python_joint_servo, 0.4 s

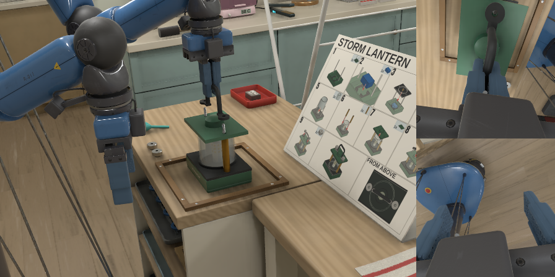R joints 27 -13 128 0 -114 -27, 312 -335 160, 1 0 -100, 0 -100 0, 94. L joints -33 24 91 0 -114 -42, 487 -47 201, 0 0 -100, -97 -25 0, 8. Torso joints 841. Base. Camera 404 -1068 539, 6 91 -40, 99 -10 -8
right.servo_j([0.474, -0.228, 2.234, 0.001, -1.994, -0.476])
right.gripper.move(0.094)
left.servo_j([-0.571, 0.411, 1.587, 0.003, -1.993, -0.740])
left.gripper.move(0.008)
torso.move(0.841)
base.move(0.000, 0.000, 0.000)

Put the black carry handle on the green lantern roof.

right.servo_j([0.475, -0.227, 2.233, 0.001, -1.994, -0.477])
left.servo_j([-0.574, 0.408, 1.560, 0.002, -1.973, -0.747])
left.gripper.move(0.000)
